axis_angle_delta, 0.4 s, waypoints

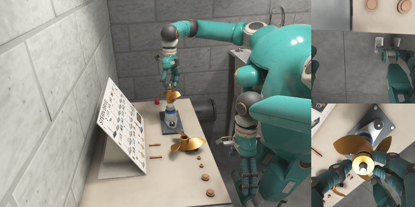R 442 -155 1005, 2 0 -100, -67 -75 -1, 27, tips 0 -24 146, 12 21 146, -12 21 146. L 276 308 907, 0 0 -100, 0 -100 0, 126, tips 0 75 145, 12 -74 147, -12 -74 147. Base. Camera 535 842 1453, -2 -88 -47, -100 5 -5

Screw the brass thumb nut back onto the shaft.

right position: 0.1 -0.1 -0.1; rotation: 0.02 0.01 -1.00 44.9; gripper: 0.8; thumb: 0.0 2.0 -0.8; index: 0.0 -1.2 -0.5; middle: 0.0 -1.3 -0.4
left position: 0.0 0.0 0.0
base: 0.0 0.0 0.0
